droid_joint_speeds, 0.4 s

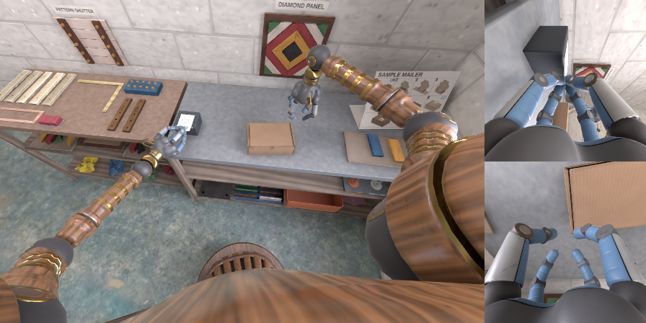R joints 62 68 -87 89 68 -92 1, 706 -440 990, 0 0 -100, 90 43 0, 49, tips 0 -35 179, 35 0 179, 0 34 179, -35 0 178. L joints 63 43 -107 76 11 18 -104, 809 146 899, 76 -64 -10, 51 50 70, 1, tips 0 10 178, 11 0 178, 0 -11 179, -11 0 178. Torso joints 465. Base. Camera 102 -16 1693, 49 -11 -86, -22 -97 0

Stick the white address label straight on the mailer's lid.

[0.00, 0.00, 0.00, 0.01, 0.00, 0.00, 0.00, 0.74, 0.000, 0.000, 0.000, 0.000, 0.000, 0.000, 0.000, 0.000, 0.000, 0.000, 0.000, 0.000, 0.13, -0.05, -0.04, 0.34, -0.05, -0.28, -0.03, 1.00, 0.000, 0.000, 0.000, 0.000, 0.000, 0.000, 0.000, 0.000, 0.000, 0.000, 0.000, 0.000, 0.000, 0.000, 0.000, 0.000]
